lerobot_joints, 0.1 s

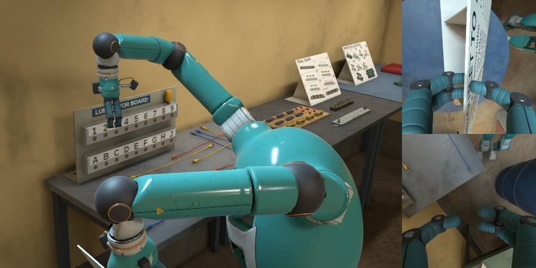R joints 142 74 -106 87 127 -103 -52, 439 -274 374, -5 0 -100, 0 100 0, 24, tips 0 -21 130, 12 20 131, -12 20 131. L joints 129 70 -120 62 130 -99 33, 505 387 277, -19 -7 -98, -90 -39 20, 0, tips 0 9 128, 12 -6 131, -12 -7 129. Torso joints 471. Base. Camera 665 1027 861, -34 -87 -36, -94 35 5
{"right_j1.pos": 142.0, "right_j2.pos": 74.0, "right_j3.pos": -106.1, "right_j4.pos": 86.7, "right_j5.pos": 127.1, "right_j6.pos": -102.6, "right_j7.pos": -52.4, "right_grip.pos": 19, "right_thumb_x.pos": 0.0, "right_thumb_y.pos": -20.7, "right_thumb_z.pos": 129.8, "right_index_x.pos": 11.5, "right_index_y.pos": 20.1, "right_index_z.pos": 130.9, "right_middle_x.pos": -11.5, "right_middle_y.pos": 20.1, "right_middle_z.pos": 130.9, "left_j1.pos": 128.8, "left_j2.pos": 69.7, "left_j3.pos": -119.9, "left_j4.pos": 62.2, "left_j5.pos": 130.3, "left_j6.pos": -98.9, "left_j7.pos": 32.8, "left_grip.pos": 0, "left_thumb_x.pos": 0.0, "left_thumb_y.pos": 9.2, "left_thumb_z.pos": 128.3, "left_index_x.pos": 11.5, "left_index_y.pos": -6.4, "left_index_z.pos": 131.1, "left_middle_x.pos": -11.5, "left_middle_y.pos": -7.2, "left_middle_z.pos": 129.4, "t1.pos": 470.8, "forward.pos": 0.0, "left.pos": 0.0, "turn_left.pos": 0.0}

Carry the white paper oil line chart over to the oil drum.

{"right_j1.pos": 142.1, "right_j2.pos": 74.0, "right_j3.pos": -106.1, "right_j4.pos": 86.6, "right_j5.pos": 127.2, "right_j6.pos": -102.6, "right_j7.pos": -52.4, "right_grip.pos": 19, "right_thumb_x.pos": 0.0, "right_thumb_y.pos": -20.6, "right_thumb_z.pos": 129.9, "right_index_x.pos": 11.5, "right_index_y.pos": 20.4, "right_index_z.pos": 131.1, "right_middle_x.pos": -11.5, "right_middle_y.pos": 20.4, "right_middle_z.pos": 131.1, "left_j1.pos": 126.3, "left_j2.pos": 67.7, "left_j3.pos": -119.4, "left_j4.pos": 58.1, "left_j5.pos": 130.0, "left_j6.pos": -98.6, "left_j7.pos": 30.4, "left_grip.pos": 0, "left_thumb_x.pos": 0.0, "left_thumb_y.pos": -7.8, "left_thumb_z.pos": 114.3, "left_index_x.pos": 11.5, "left_index_y.pos": 9.9, "left_index_z.pos": 120.5, "left_middle_x.pos": -11.5, "left_middle_y.pos": 5.3, "left_middle_z.pos": 122.0, "t1.pos": 471.0, "forward.pos": -0.1, "left.pos": 0.0, "turn_left.pos": 0.0}
